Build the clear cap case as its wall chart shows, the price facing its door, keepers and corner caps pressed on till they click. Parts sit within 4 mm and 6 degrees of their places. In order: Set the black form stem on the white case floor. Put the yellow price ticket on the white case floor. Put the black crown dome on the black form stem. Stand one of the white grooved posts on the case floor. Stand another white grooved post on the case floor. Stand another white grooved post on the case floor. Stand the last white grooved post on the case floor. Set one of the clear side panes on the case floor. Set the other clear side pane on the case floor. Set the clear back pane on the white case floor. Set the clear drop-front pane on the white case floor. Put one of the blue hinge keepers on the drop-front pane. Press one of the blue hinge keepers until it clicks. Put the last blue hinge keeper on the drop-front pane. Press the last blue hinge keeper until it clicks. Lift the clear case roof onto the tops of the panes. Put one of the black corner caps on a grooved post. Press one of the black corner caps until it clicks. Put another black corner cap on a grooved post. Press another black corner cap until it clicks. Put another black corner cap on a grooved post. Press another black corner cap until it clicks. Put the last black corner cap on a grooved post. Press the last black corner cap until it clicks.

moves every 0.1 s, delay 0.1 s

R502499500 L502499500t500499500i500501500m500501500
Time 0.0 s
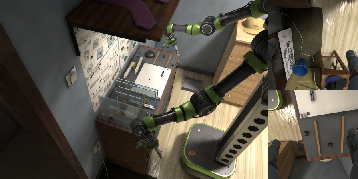C549 R577774599500600500409500541126t500425646i512574647m488574647e631688564 L525774379500600500591500459126t500575645i512426647m488426647e590700410

R505499506502502500500 L500497501500501501500t500491500i500509500m500509500
R510498516504504500500 L496493502499502501500t500488500i500512500m500512500
R518498531508507501500 L491489503499503502500t500489500i500511500m500511500
R525496544511510502500 L488485504498505503500t500489500i500511500m500511500
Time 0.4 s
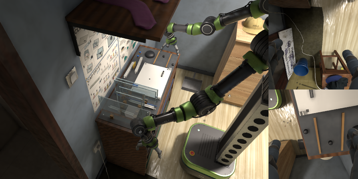C549 R578774602500600503410499543126t500425646i512574647m488574647e631688564 L524773379499600500591500458113t500566646i512436647m488436647e590700410

R532494554514513502500 L484481505498507504500t500489500i500511500m500511500
R536491559516515502500 L481478507498508504500t500489500i500511500m500511500
R540489560518516502500 L477474507498509505500t500489500i500511500m500511500
R542486559518516502500 L475472507497510506500t500489500i500511500m500511500
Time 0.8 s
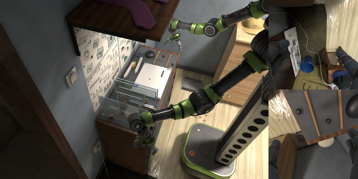C549 R588772620499598519417489555126t500425646i512574647m488574647e639693567 L518767381495600498587503451088t500553646i512448647m488448647e589699412

R544483557518516502500 L474471507497510506500t500489500i500511500m500511500
R546480555518516502500 L473471507497510506500t500489500i500511500m500511500
R546479551518516503500 L474470507497510506500t500489500i500512500m500512500
R546478546517515503500 L474470508497511507500t500488500i500512500m500512500
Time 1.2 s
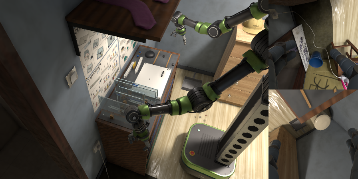C549 R602766640502592538430474566126t500425646i512574647m488574647e648698569 L508757383488599495580507441063t500540646i512461647m488461647e586697414

R540479538515513503500 L474470508496511507500t500495499i500504499m500504499
R532483529511510502500 L474470507496511507500t500486497i500510498m500510498
R521489518507506501500 L474470508496510507500t500496499i500503499m500503499
R511494509 L474470508497510507500t500488497i500510498m500510498
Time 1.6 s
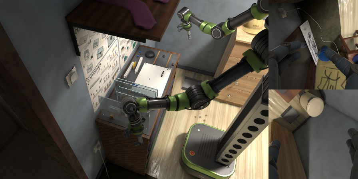C549 R615760653505585552441461570126t500425646i512574647m488574647e656702570 L499747385480598493572510431040t500528644i512471646m488471646e583695416

R504497503502501500500 L475471507497510507500t500503501i500499501m500499501
L478473506497510506500
L481476506497509506500
L484479505497507505500t500503501
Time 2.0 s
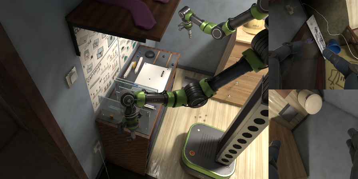C549 R616759655506584554442459570126t500425646i512574647m488574647e657702570 L489737388471595492561512422039t500529645i512472646m488472646e580692418

L487483504498506504500
L490487503499505503500
L494491502
hold
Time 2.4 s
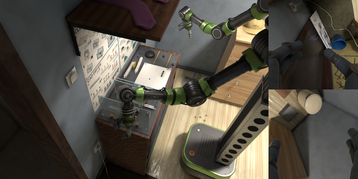C549 R616759655506584554442459570126t500425646i512574647m488574647e657702570 L485733389467594492556513418041t500530645i512471647m488471647e579691418

hold
hold
R502499500
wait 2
R503499500 L503499499
hold
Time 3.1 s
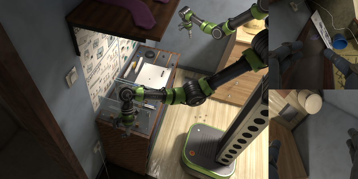C549 R616759655506584554442459570126t500425646i512574647m488574647e657702570 L485732389467594493555513418041t500530645i512471647m488471647e578691418

hold
L502499500
hold
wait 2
B506495501
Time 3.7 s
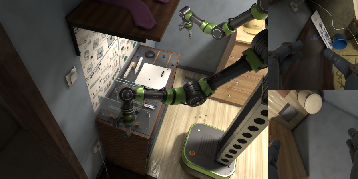C549 R617759655506584554442459570126t500425646i512574647m488574647e657703570 L485732389467594492555513418041t500530645i512471647m488471647e579691418

B514488502
B524479504
L499499506499500500500 B533472506
B540466507
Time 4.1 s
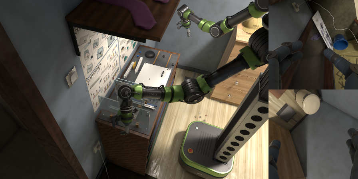C549 R612758661506584554441459570126t500425646i512574647m488574647e654702576 L482732394467594493556514418041t500530645i512471647m488471647e576691424

B545462507
B548459508
B549458509
B548459508
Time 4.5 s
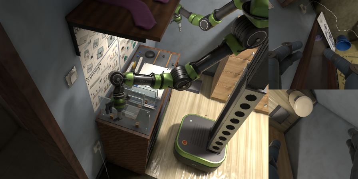C549 R593759687504584554439460568126t500425646i512574647m488574647e637702603 L471732417467594491558513420041t500530645i512471647m488471647e564691449

B545462507
B540466507
B534472506
B526479504
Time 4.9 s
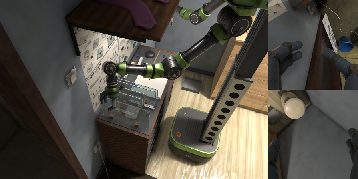C549 R580759705503584554438460567126t500425646i512574647m488574647e627703619 L463732432467594490560512421041t500530645i512471647m488471647e556691464

B516486503
B506494502
hold
hold
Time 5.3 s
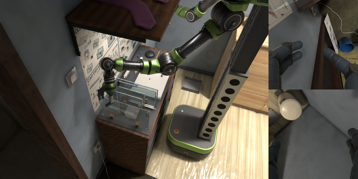C549 R575759711503584554438460567126t500425646i512574647m488574647e622703627 L460732437467594490560512421041t500530645i512471647m488471647e552692471

hold
hold
hold
hold
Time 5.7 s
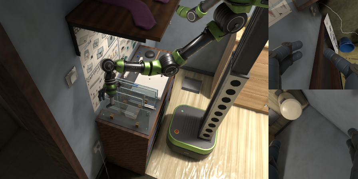C549 R576758709503584554438459567126t500425646i512574647m488574647e621703627 L461732436467594490560513421041t500530645i512471647m488471647e552691471

hold
hold
hold
hold
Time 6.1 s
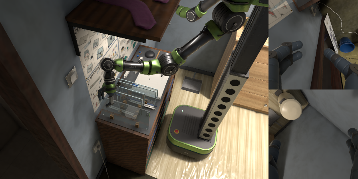C549 R575759710503584554438459567126t500425646i512574647m488574647e621703627 L460732437467594490560513421041t500530645i512471647m488471647e552691471

hold
hold
hold
R501503500e499502501 L502503500e499502500
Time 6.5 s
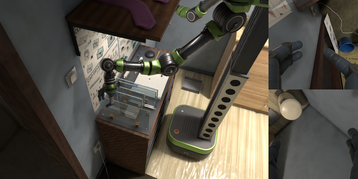C549 R575759710503584554438459567126t500425646i512574647m488574647e621703627 L460732436467594490560513421041t500530645i512471647m488471647e552691471

R502509499e499509501 L502509499e499509500
R502518499e499517501 L502518499e499517500
R502526499e498523501 L501525500e498523500
R501532500e498525502 L501532500e499526501
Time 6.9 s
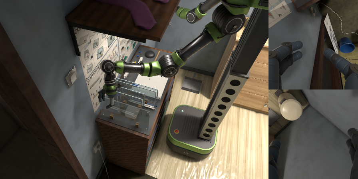C549 R576763710503584554438459567126t500425646i512574647m488574647e621705627 L460736436467594490560513421041t500530645i512471647m488471647e552694471

R501531500e498525502 L501531500e499526501
R501528500e498525502 L501528500e499525500
R501525500e498525501 L502525500e498525500
R501525500e498525501 L502524500e498525500
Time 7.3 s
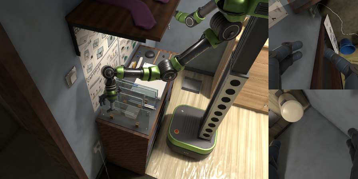C549 R576774710503584554438459567126t500425646i512574647m488574647e621716627 L460748436467594490560513421041t500530645i512471647m488471647e552705471

R501526500e498525501 L502526500e498525500
R501525500e498525501 L501525500e498525500
R501526500e498526501 L501526500e498525500
R501526499e499526501 L501526500e498526500
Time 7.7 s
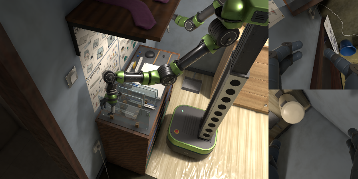C549 R576782710503584554438459567126t500425646i512574647m488574647e621723627 L460755436467594490560513421041t500530645i512471647m488471647e552712471

R501526499e499526501 L501525500e498525500
R501521499e499526501 L502521500e498524500
R501514500e499520501 L502513500e498518500
hold
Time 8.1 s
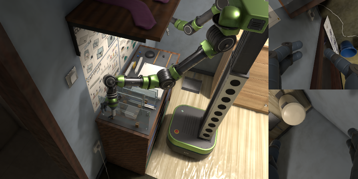C549 R575791710503584554438459567126t500425646i512574647m488574647e621734627 L460764437467594490560513421041t500530645i512471647m488471647e552723471

hold
hold
hold
L500490507500504500500
L498478516500509500500
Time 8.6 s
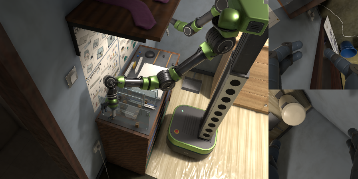C549 R576791710503584554438459567126t500425646i512574647m488574647e621735627 L461764437467594490560513421041t500530645i512471647m488471647e552724471

L497464531500516499500
L498458545499522498500
L499461559498527498500
L501470569496531497500
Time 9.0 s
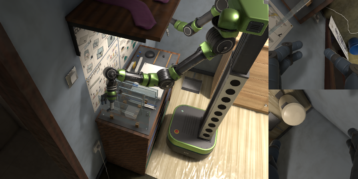C549 R575791710503584554438459567126t500425646i512574647m488574647e621735627 L459753448467594496544512411041t500530645i512471647m488471647e552724474

L504485575495532497500
L506497578494531497500
L509508578494530497500
L511513578494530497500
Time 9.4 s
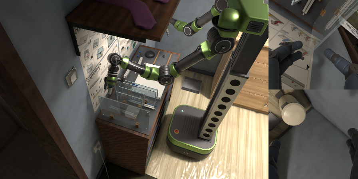C549 R576791710503584554438459567126t500425646i512574647m488574647e621735627 L460749473470596502510505401041t500530645i512471647m488471647e554727485

L511514578495531497500
L511514578495532498500
L510514578495532498500
R501499499 L510515578494532498500
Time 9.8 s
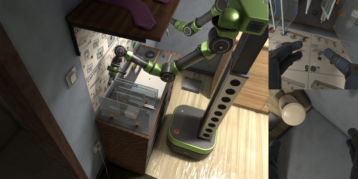C549 R576791710503584554438459567126t500425646i512574647m488574647e621735627 L463753500475597505474498403041t500530645i512471647m488471647e560731495

L514519576494532498500
L520526572494531498500
L527537562494531496500
L531546552494531494500
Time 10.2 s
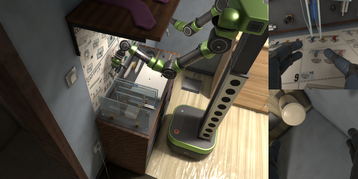C549 R576791710503584554438459567126t500425646i512574647m488574647e621735627 L469762528481598506437492423041t500530645i512471647m488471647e567734506

L531555539494531490500
L527558529493530488500
L520552519494526489500
L513540511496520491500
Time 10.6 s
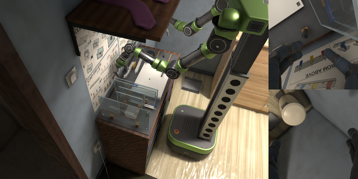C549 R576791710503584554438459567126t500425646i512574647m488574647e621735627 L477779539493600502416496446041t500530645i512471647m488471647e572737507

L507524505498512495500
hold
hold
hold
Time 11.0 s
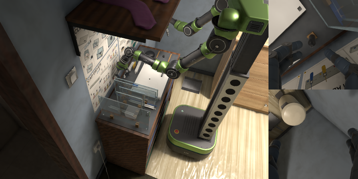C549 R576791710503584554438459567126t500425646i512574647m488574647e621735627 L480787541500600500409500459041t500530645i512471647m488471647e572737508

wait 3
L500500498
hold
L500500498
hold
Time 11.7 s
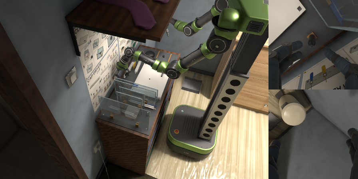C549 R576791710503584554438459567126t500425646i512574647m488574647e621735627 L479787541500600500409500459041t500530645i512471647m488471647e573737508

hold
L500508500
L501517501
L501525502500501499500
L501528502
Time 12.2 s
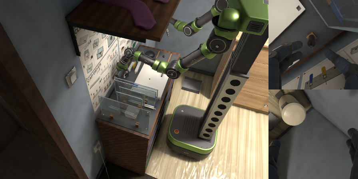C549 R576791710503584554438459567126t500425646i512574647m488574647e621735627 L479791541500600500409500459041t500530645i512471647m488471647e572737508

L501526501
L501523501
L501519500
L501517499
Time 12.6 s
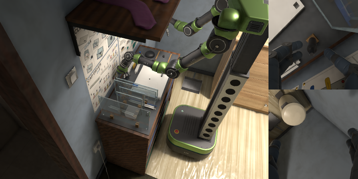C549 R576791710503584554438459567126t500425646i512574647m488574647e621735627 L479800542501600500409501459041t500530645i512471647m488471647e571736509

L501511498
hold
hold
L501500499
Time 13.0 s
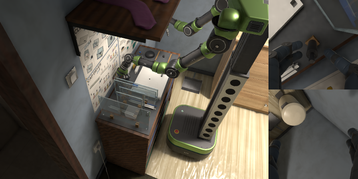C549 R576791710503584554438459567126t500425646i512574647m488574647e621735627 L479803542501600500409500459041t500530645i512471647m488471647e571736509

Lt500495500i500505500m500505500
hold
Lt500495500i500505500m500505500
Lt500495500i500505500m500505500
Lt500495500i500505500m500505500
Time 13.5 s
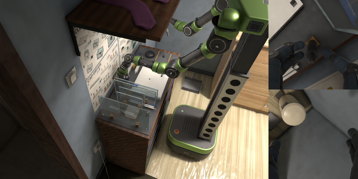C549 R576791710503584554438459567126t500425646i512574647m488574647e621735627 L479804542500600500409500459032t500525645i512476647m488476647e571736509

Lt500495500i500505500m500505500
Lt500495500i500505500m500505500
Lt500495500i500505500m500505500
Lt500495500i500505500m500505500
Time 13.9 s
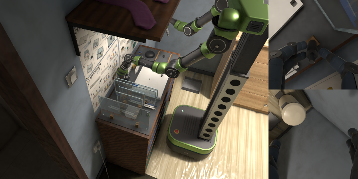C549 R576791710503584554438459567126t500425646i512574647m488574647e621735627 L479803542500600500409500459022t500520645i512481647m488481647e571736509

Lt500495500i500505500m500505500
Lt500499500i500505500m500502500
Lt500498499i500501499
Lt500494497i500504498m500504498
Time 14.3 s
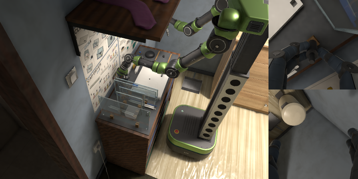C549 R576791710503584554438459567126t500425646i512574647m488574647e621735627 L479803542500600500409500459015t500516646i512485647m488484647e571736509

Lt500490496i500506497m500507497
Lt500490496i500507497m500508497
hold
hold
